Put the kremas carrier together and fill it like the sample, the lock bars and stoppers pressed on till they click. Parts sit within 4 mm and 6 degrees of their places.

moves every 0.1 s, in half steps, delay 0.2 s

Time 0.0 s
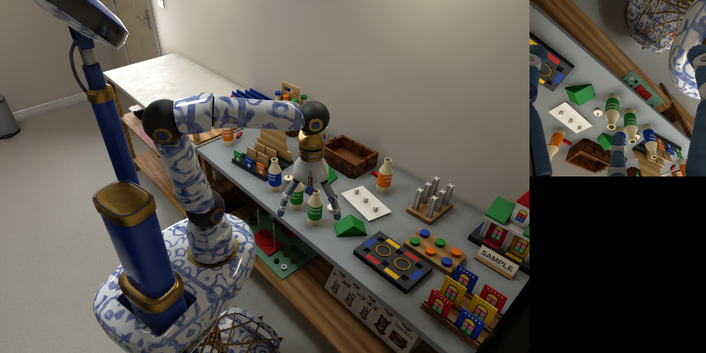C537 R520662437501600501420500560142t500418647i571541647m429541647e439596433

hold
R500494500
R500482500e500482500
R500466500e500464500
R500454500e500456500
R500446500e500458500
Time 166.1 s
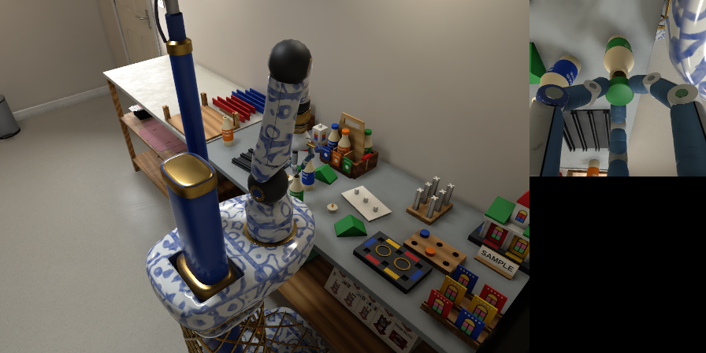C537 R519690515500600501403500475021t500483645i518510646m485510645e507574455

R498510499i457475457
R500510500e472498521
R502508501e467498521
R499504502e482500512
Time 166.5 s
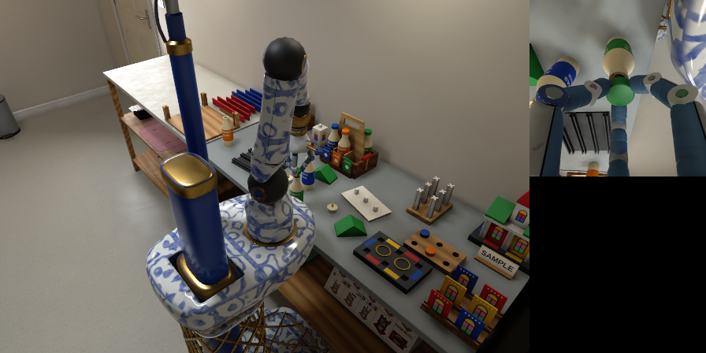C537 R518692515500600501403500475021t500484645i518511646m485510645e503573458

hold
hold
R502506501e520502498
R501516498e540504502
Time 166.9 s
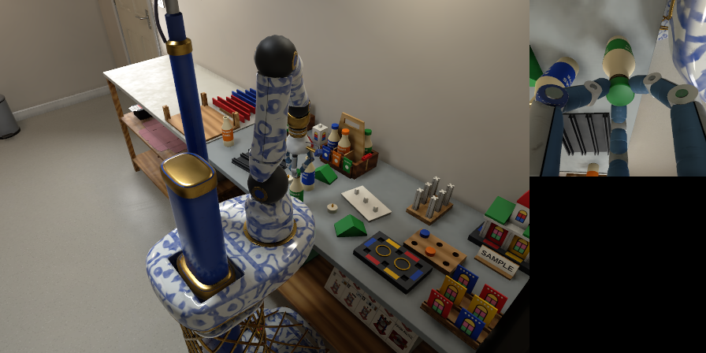C537 R519693515500600501403500475021t500484645i518511646m485510645e501573460

R501520498e543506507
R500520500e536506508
R498520499i457475459
R498524499
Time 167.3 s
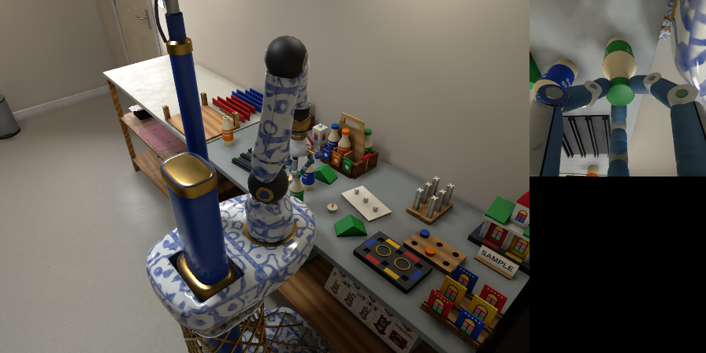C537 R519696515500600501403500475021t500484645i518510645m485510645e509574460

R498524499
hold
R499522497500500500500i457476462m540475461
hold
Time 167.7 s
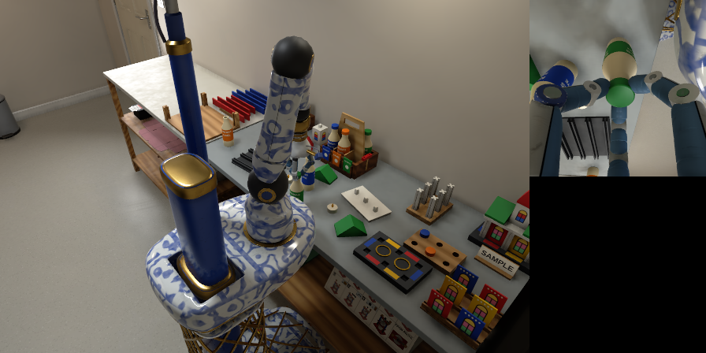C537 R519696515500600501403500475021t500483644i519510644m486510644e510574461

hold
R501506498t500531480i460479469m536477469
R501488498t500527484i464480474m532479474
R500474496500500500500t500524487i467482479m529481478e379490514
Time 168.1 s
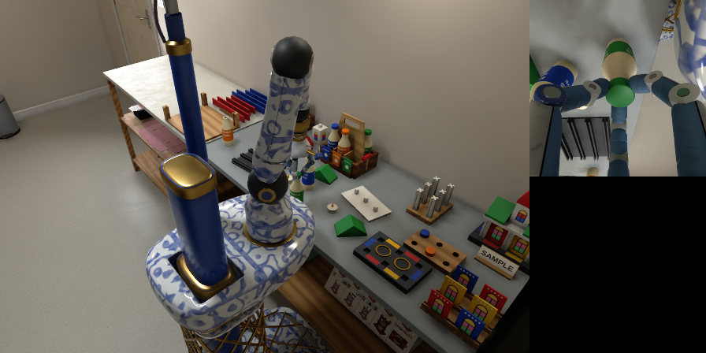C537 R519696515500600500403500475021t500483644i519510644m486510644e509574461

R506452502500502500500t500523488i469483480m529483479e342496525
R512430514502504501500t500522488i471484481m527484481e380504512
R527418522502506501500i472485482e438504498
R543416527500508500500t500521488m526485482e487500501
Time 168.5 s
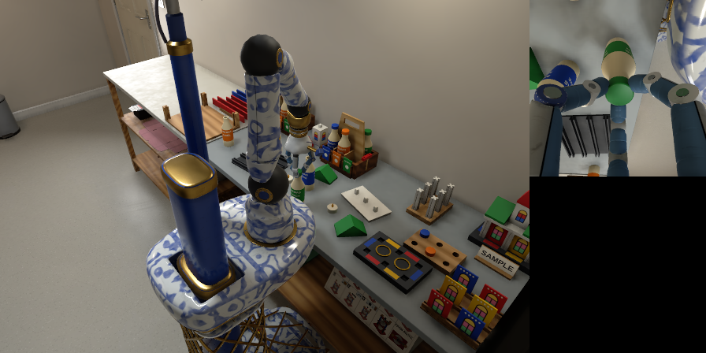C537 R520687516500600501403501477022t500482645i519510646m485510645e483574463

R553420533500508500500t500521489i473485483m525485483e525496502
R559428536500508500500e556494500
R565440540499508502500e605494488
R572450545500508500500i474485484m525486484e659504473
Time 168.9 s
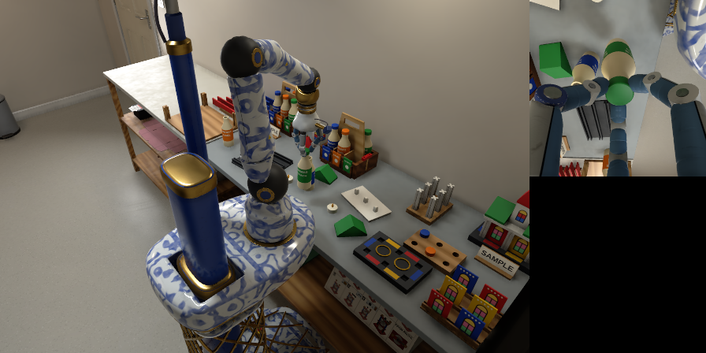C537 R529671522500600501402501482022t500482645i519510646m485510645e486573463

R577464554501508498500t500520489m524486484e673520480
R577478559501510498500
R572494565500508500500
R570502571500508500500
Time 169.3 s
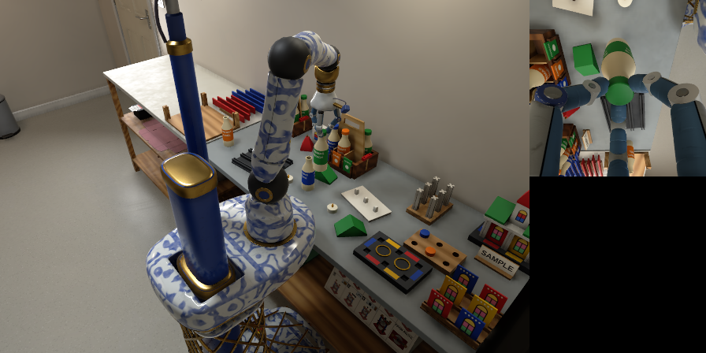C537 R545661532500600501401500488022t500482645i519510646m485510645e520577460

R570510571501508498500
R568516570501508498500
R565520568501506498500
R565526568501506498500
